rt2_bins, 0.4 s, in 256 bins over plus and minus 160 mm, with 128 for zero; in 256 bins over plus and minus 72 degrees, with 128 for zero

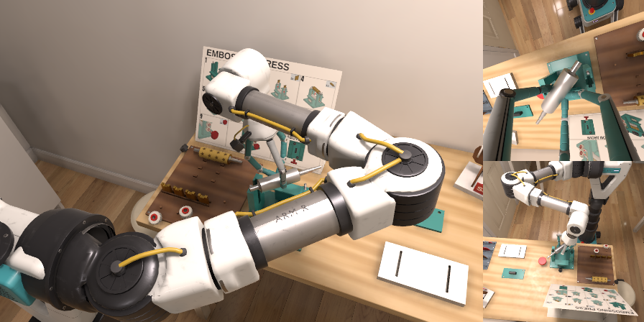R 458 -264 169, -3 -21 -98, 74 65 -16, 20, tips 0 -33 199, 4 7 195, -5 6 195. Base. Camera -126 -468 936, 59 30 -75, 35 -93 -9

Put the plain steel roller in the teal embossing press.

0 129 126 129 132 122 88 194 128 128 127 129 128 129 128 129 129 128 128 128
